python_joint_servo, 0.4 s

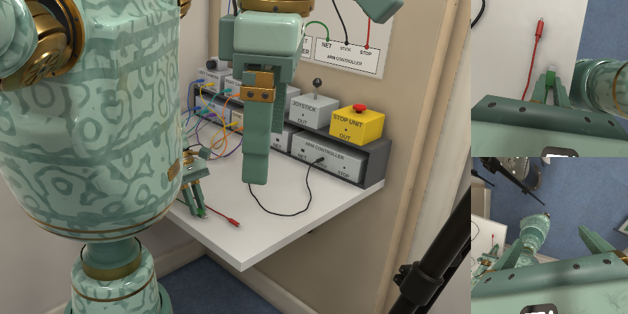R joints 141 64 -118 122 153 -115 92, 349 -298 451, 0 0 -100, 0 -100 0, 110. L joints -48 50 -26 125 -1 -36 38, 123 231 15, 41 -29 -86, -56 -83 1, 16. Torso joints 440. Base. Camera 393 -671 611, -17 89 -43, 98 21 4
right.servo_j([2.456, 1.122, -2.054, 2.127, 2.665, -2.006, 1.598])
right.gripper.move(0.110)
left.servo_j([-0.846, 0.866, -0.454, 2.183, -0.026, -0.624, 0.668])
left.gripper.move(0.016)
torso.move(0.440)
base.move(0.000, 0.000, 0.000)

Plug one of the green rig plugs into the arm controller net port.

right.servo_j([2.455, 1.121, -2.054, 2.126, 2.664, -2.006, 1.598])
left.servo_j([-0.896, 0.863, -0.349, 2.317, 0.076, -0.790, 0.770])
left.gripper.move(0.000)
